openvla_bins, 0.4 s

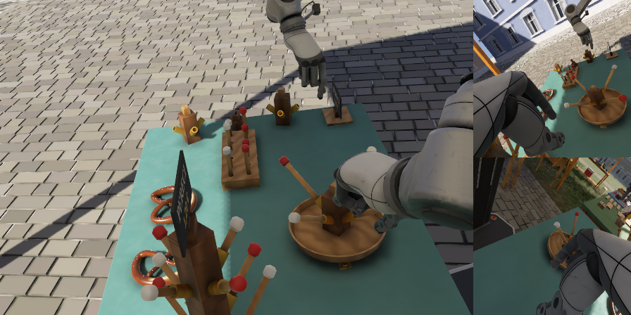R 194 -179 1233, 12 82 56, 34 50 -80, 40, tips 12 12 134, 16 90 136, 7 47 80, -11 43 71. L 185 77 665, 12 63 77, 53 61 -59, 12, tips 15 -31 134, 16 -71 136, 7 -47 80, -11 -44 71. Base. Camera 772, -13 -83 -54

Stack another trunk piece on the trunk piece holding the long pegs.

105 90 188 129 182 129 98 128 128 128 128 128 128 128 128 128 128 128 128 128 128 128 128 128 128 29 128 128 128 128 128 128 128 128 128 128 128 128 128 128 128
